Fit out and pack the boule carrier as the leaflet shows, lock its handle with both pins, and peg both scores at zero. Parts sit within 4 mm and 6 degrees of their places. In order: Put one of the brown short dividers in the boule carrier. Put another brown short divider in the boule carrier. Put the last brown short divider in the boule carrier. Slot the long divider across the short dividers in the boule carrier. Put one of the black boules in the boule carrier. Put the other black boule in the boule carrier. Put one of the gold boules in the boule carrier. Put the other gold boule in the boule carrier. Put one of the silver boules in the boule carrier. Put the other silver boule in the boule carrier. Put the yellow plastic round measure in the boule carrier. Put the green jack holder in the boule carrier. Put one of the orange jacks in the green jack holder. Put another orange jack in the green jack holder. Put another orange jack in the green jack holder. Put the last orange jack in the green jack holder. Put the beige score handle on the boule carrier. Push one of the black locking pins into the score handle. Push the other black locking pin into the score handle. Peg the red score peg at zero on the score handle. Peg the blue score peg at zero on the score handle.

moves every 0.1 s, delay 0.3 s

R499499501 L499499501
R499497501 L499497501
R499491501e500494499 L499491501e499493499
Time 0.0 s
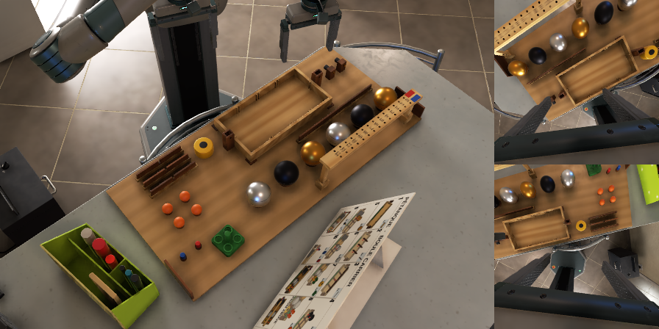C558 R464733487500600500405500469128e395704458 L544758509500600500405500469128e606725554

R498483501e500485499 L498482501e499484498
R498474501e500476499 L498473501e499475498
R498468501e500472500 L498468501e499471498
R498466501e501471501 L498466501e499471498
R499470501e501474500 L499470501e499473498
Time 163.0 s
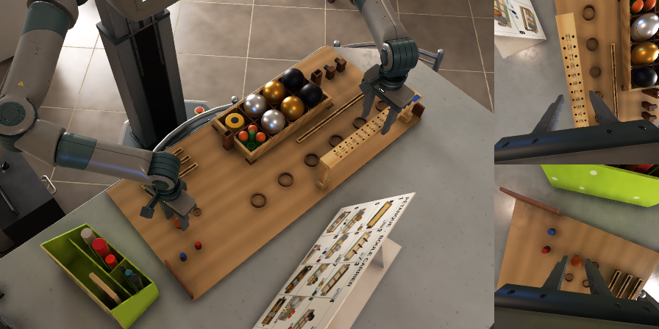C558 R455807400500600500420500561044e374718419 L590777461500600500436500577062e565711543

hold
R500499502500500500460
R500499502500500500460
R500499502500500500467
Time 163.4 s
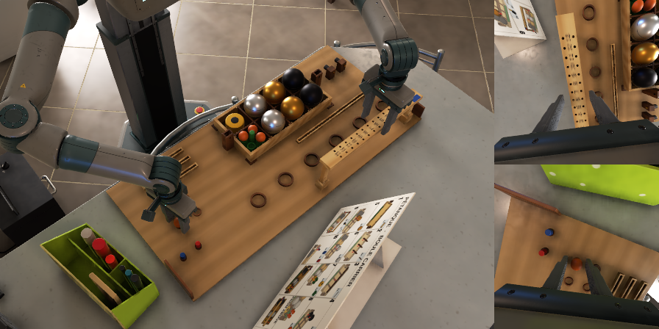C558 R455809400500600500420500561044e374719419 L590777461500600500436500577062e565711543

hold
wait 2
R502493503
R505488508
R515484520500496500500
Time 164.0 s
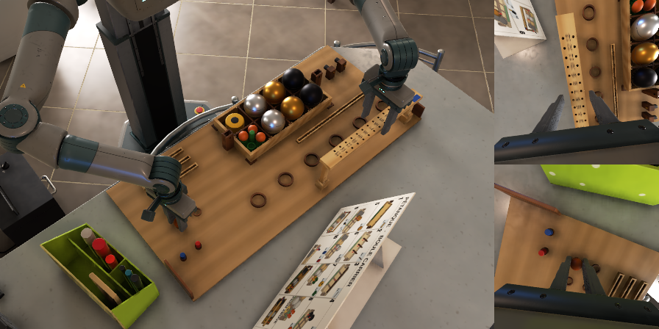C558 R455809400500600500420500561028e374719419 L590777461500600500436500577062e565711543

R526484532500491500500
R534485542500488500500
R539486547500487500500e535497498
R540486550500487500500e540496499
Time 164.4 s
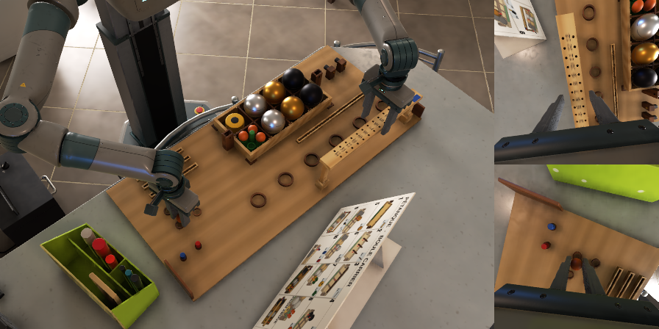C558 R458805403500600500419500559028e375718419 L590777461500600500436500577062e565711543

R540486550500487500500e543495500
R540487550500487500500
R539487549501487500500
R540487549501487500500
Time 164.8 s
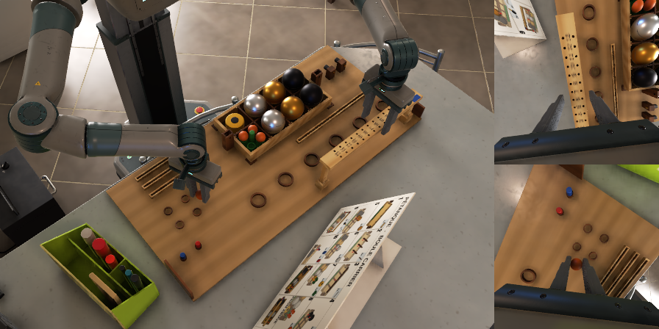C558 R471801419500600500411500545028e385717418 L590777461500600500436500577062e565711543

R540486549500487500500
R540487550500487500500
R539487549500487500500
R538489547500487499500
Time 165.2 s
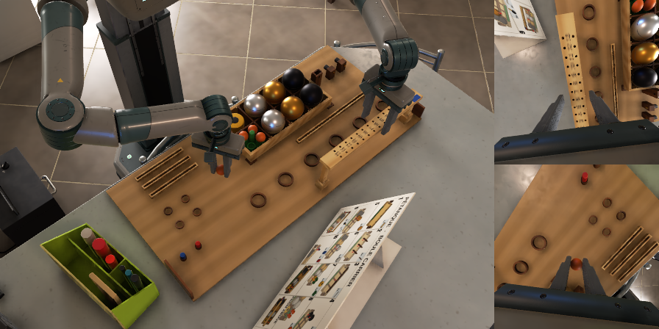C558 R485796437500600500405500530028e401715419 L590777461500600500436500577062e565711543

R535491544500487499500
R526497533500491499500e534499512
R516503521
R507505510
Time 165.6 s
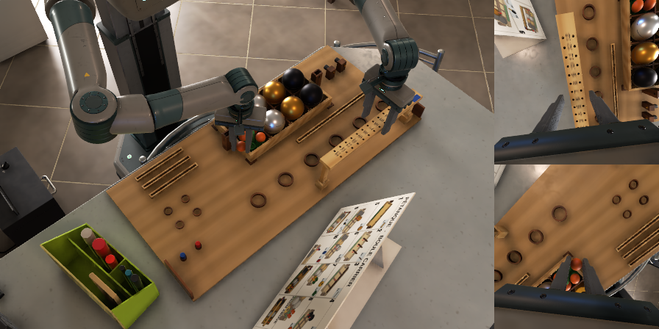C558 R499792453500600500401500515028e418714423 L591777461500600500436500577062e565711543

R502505504
hold
hold
R499500501
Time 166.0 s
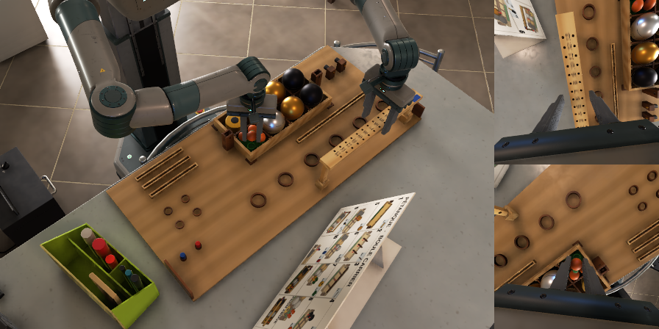C558 R505793461500600500400500509028e428715427 L591777462500600500436500577062e565711543

R499500501
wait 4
R498500500
R497500500
hold
hold
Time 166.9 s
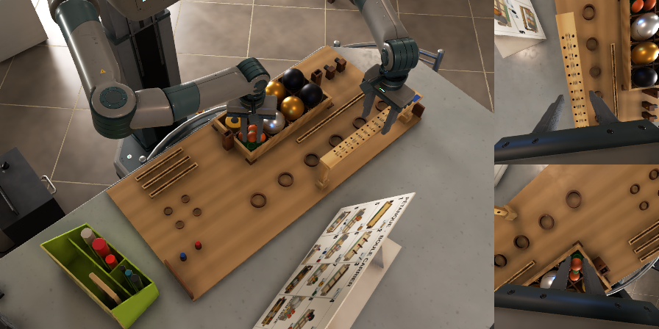C558 R505794461501600500400501509028e428715427 L591777462500600500436500577062e565711544

hold
R499504501500499501500
R499510501
R499516501
R499518500
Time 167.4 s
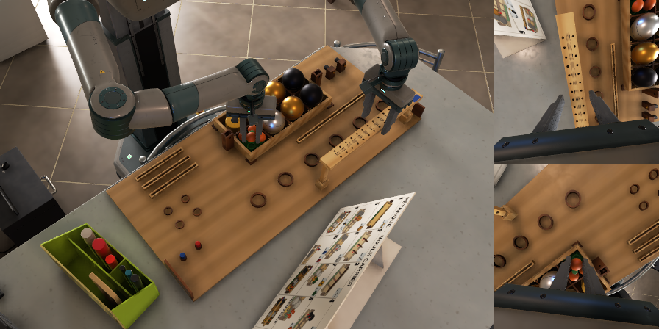C558 R505794460501600500400501509028e427715427 L590777462500600500436500577062e565711544

R499515500
R499510501
R499505501
hold
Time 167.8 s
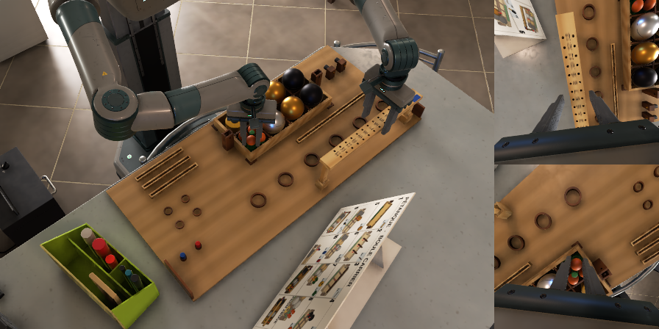C558 R505799460499600500400499508028e428718427 L591777462500600500436500577062e565711543

hold
hold
L499502501
L498507501
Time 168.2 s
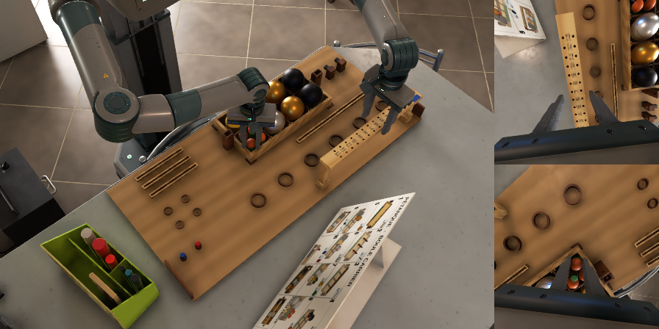C558 R505802460500600500400500508028e428720427 L591777462500600500436500577062e565711544

L498514502
L498519502
L499518502
L498514501
L498507501
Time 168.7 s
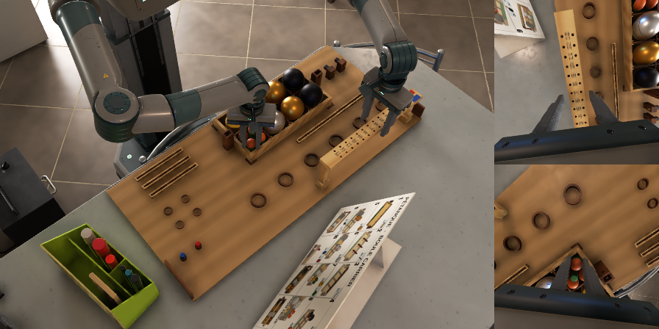C558 R505802460500600500400500508028e428720427 L590780462500600500436500577062e565712543

hold
hold
L499499501500499500460
L499499501500499500460
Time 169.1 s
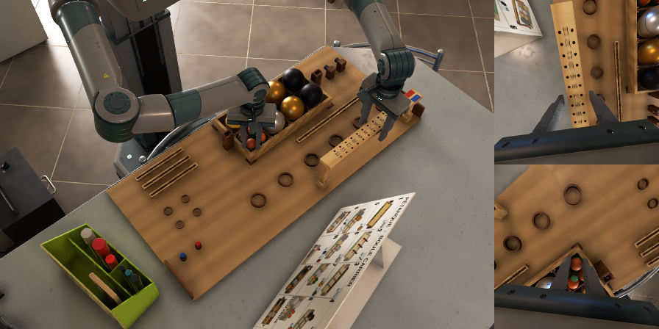C558 R505802460500600500400500508028e428720427 L590785462500600500436500577062e565716544

L499499501500500500460
L499499501500500500490
L498499501500500500490
L498499501500500500490
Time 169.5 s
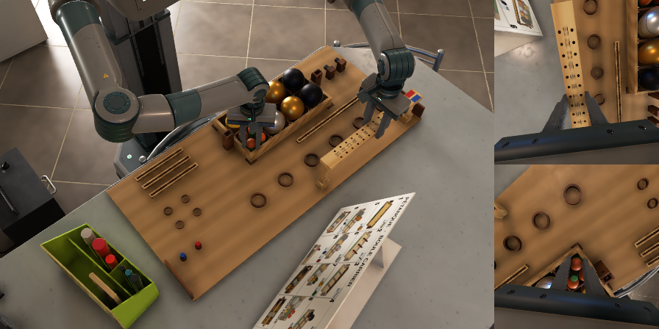C558 R505802460500600500400500508028e428720427 L590785462500600500435500576039e565716543

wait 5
R499499501500500500515
R499499501500500500506
hold
hold
hold
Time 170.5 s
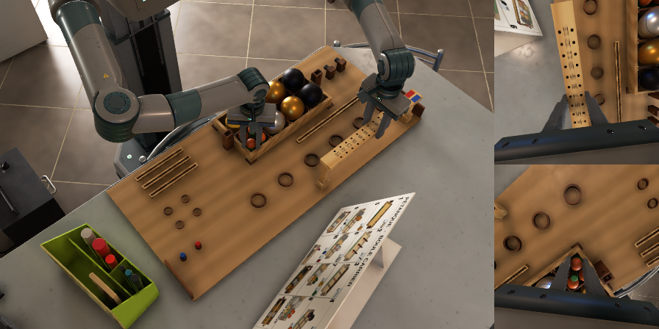C558 R505802460500600500400500508042e428720427 L590785462500600500435500576040e564716543

hold
R499495501 L499496502
R499489500 L499489501
R497483496500499500500 L499480501
R493480488500497500500 L498472501
R486483474500493500500 L490471505
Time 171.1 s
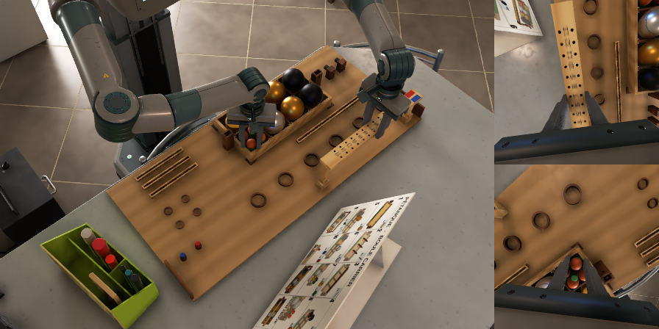C558 R505802460499600500400499508034e428719427 L590785462500600500435500576040e565715543

R479489459500488500500 L475474512e510490515
R474495448500484500500 L460479520e516493526
R471498443500482500500 L450483526
R471498442500482500496 L445486529
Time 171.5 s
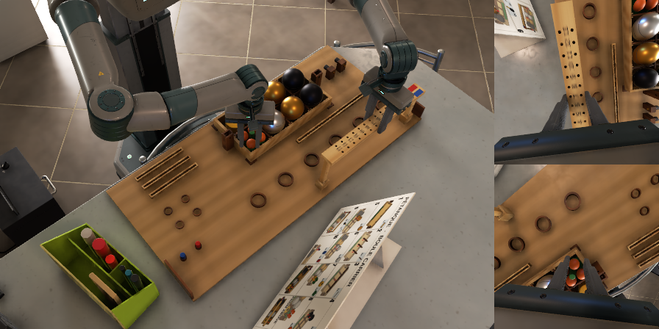C558 R503796456500600500400500504034e425716426 L590777462500600500435500576040e565712544

R471498442500483500500e467494492 L443487530
R472499442499483500500 L442487530
R472499442499483500500 L442488530
R471499443499482500500 L443488530
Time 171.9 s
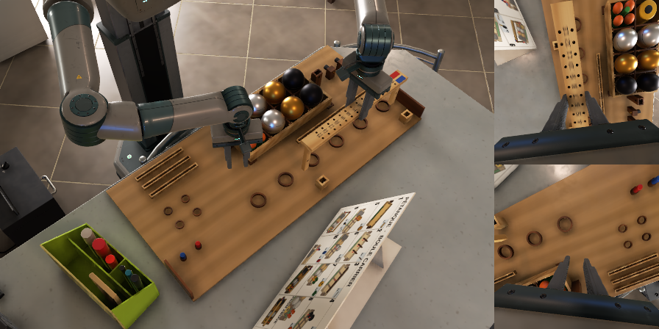C558 R494795437500600500401500484032e411715421 L575771469501600500435501576040e572710555

R471499442500482500500 L443488529
R471499442500483500500 L442488529
R472499442499483500500 L442488529e500497500
R473501445499483500500 L444489529e499495497
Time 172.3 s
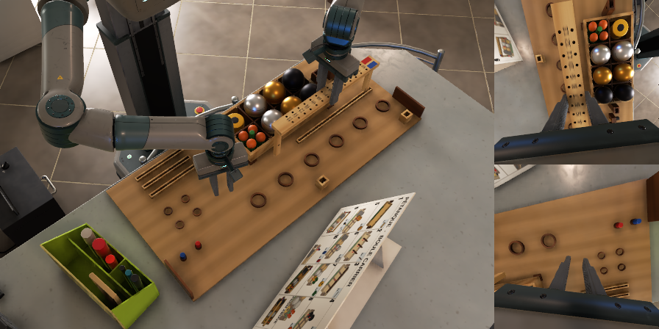C558 R483795414500600500408500461030e398713419 L552767480501600500435501576040e575710562

R475506449499483500500 L446489528
R480511461499487500500 L455495524
R488514475 L468500517
R494514489499497500500 L482505510
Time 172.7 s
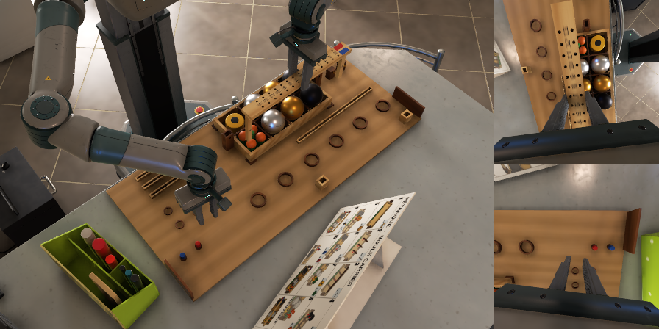C558 R475795396500600501417500445030e393712418 L535763489501600500435501576040e575709563

R498510497 L492505505
R500505500 L497504503
hold
R500500502 L499501501
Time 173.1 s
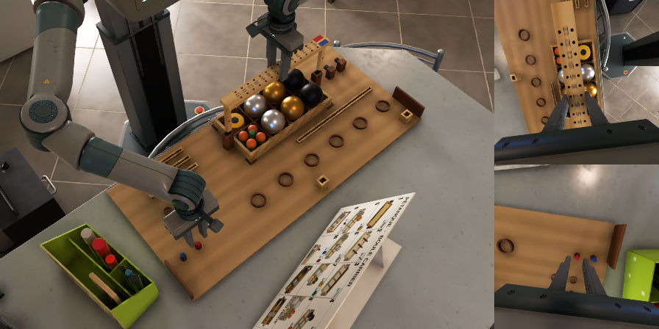C558 R469800384500600501424500435030e392715419 L523763495500600500435500576040e575709561

L500500501
hold
hold
hold
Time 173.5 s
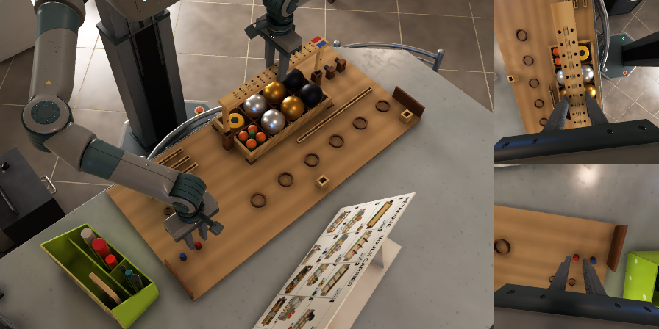C558 R469802384500600500424500435030e393716419 L522764495500600500435500576040e574710560

hold
hold
R500499502
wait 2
R500498502 L500500501
L500502501
R500498502 L500504501
L500504502
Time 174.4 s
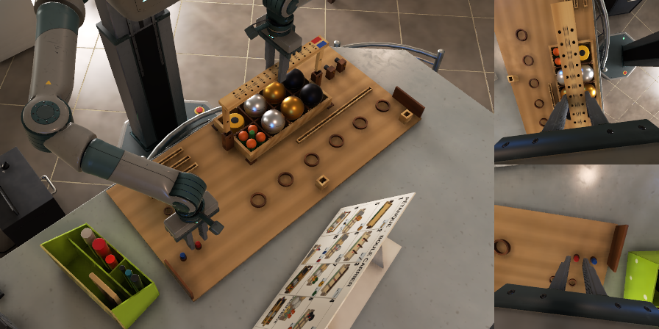C558 R469802384500600500424500435030e393716419 L522764495500600500435500576040e574710561

L500505502
L500505502
L499505501
L499505501
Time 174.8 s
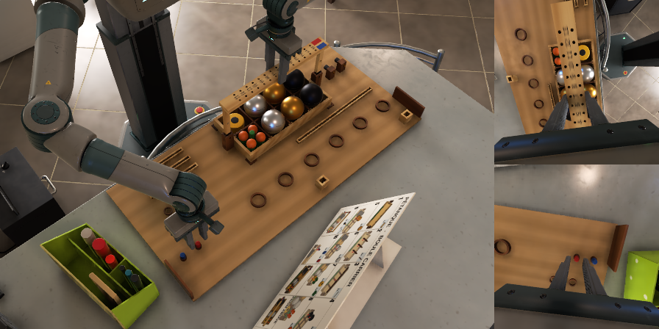C558 R469802384500600500424500435030e393716419 L522766495500600500435500576040e574711561

L499505501
L500506502
L500506501
L500506501
